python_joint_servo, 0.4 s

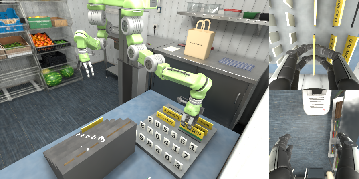R joints -32 -57 94 81 105 165 47, 314 -48 162, 0 0 -100, 0 100 0, 126, tips 18 -74 147, 18 74 147, -18 74 147, -18 -74 147. L joints 81 24 49 26 42 -122 -38, 166 739 91, 0 0 -100, -100 -2 0, 0, tips 18 7 146, 18 -9 146, -18 -9 146, -18 8 146. Torso joints 768. Base. Camera 819 969 678, -61 -60 -52, -72 70 4
right.servo_j([-0.564, -0.990, 1.639, 1.419, 1.831, 2.878, 0.824])
right.gripper.move(0.126)
right.move_thumb(0.018, -0.074, 0.147)
right.move_index(0.018, 0.074, 0.147)
right.move_middle(-0.018, 0.074, 0.147)
right.move_ring(-0.018, -0.074, 0.147)
left.servo_j([1.416, 0.416, 0.851, 0.453, 0.738, -2.130, -0.658])
left.gripper.move(0.000)
left.move_thumb(0.018, 0.007, 0.146)
left.move_index(0.018, -0.009, 0.146)
left.move_middle(-0.018, -0.009, 0.146)
left.move_ring(-0.018, 0.008, 0.146)
torso.move(0.768)
base.move(0.000, 0.000, 0.000)

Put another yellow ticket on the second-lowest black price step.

left.servo_j([1.412, 0.411, 0.866, 0.451, 0.740, -2.149, -0.653])
left.move_thumb(0.018, -0.008, 0.137)
left.move_index(0.018, 0.015, 0.132)
left.move_middle(-0.018, 0.015, 0.132)
left.move_ring(-0.018, -0.016, 0.132)
